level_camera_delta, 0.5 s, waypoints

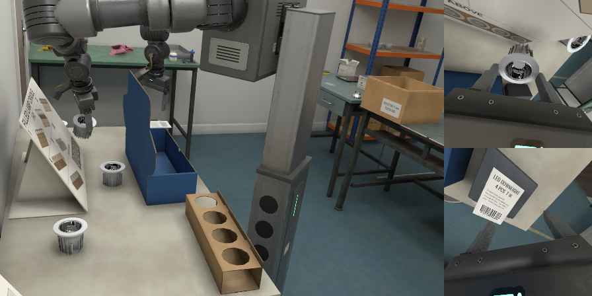R -220 484 1562, -8 98 17, -93 -14 33, 96. L -399 489 1326, 0 93 36, -49 -31 81, 73. Base. Camera 633, 4 38 92, 99 -11 0

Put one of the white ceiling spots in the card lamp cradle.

R500500500 L560498308512487507494 B500500500
